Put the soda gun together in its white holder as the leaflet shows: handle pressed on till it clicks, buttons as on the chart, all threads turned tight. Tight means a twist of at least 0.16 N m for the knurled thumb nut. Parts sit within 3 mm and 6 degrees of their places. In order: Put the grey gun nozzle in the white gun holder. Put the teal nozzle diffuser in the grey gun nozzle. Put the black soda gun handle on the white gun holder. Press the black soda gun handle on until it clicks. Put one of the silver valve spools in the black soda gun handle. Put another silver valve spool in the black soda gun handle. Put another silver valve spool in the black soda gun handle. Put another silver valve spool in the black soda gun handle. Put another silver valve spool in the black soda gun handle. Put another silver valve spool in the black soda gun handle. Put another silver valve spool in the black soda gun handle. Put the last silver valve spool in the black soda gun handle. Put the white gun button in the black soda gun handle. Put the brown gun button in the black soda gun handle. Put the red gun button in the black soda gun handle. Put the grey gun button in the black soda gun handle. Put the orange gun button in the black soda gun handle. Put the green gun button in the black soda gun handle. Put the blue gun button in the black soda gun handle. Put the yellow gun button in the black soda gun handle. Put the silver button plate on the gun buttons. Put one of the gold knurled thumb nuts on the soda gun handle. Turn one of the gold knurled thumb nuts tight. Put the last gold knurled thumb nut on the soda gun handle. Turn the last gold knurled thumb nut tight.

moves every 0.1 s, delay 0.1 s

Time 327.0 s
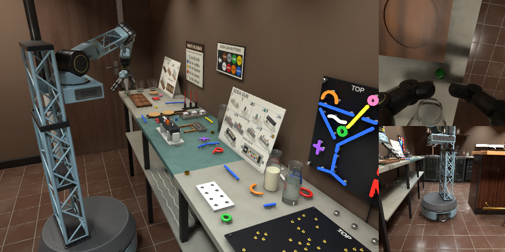C521 R364650832499600500412499453019t500478658i530623658m500520660r470624657e392528733

hold
hold
R501508499
R501515500
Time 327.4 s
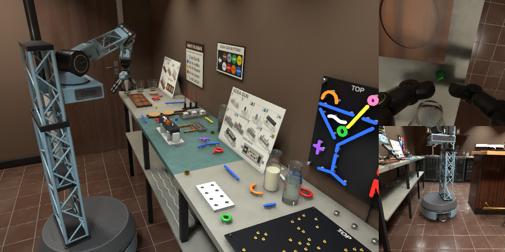C521 R364650832499600500412499453019t500478658i530623658m500520660r470624657e392528733

R500518500
R500513500
R500508499
hold
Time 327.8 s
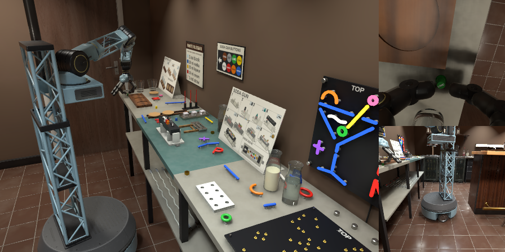C521 R364657832499600500412499453019t500478658i530623658m500520660r470624657e392532734

hold
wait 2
R500500500t500502500m500498500
Rt500505500m500494500
hold
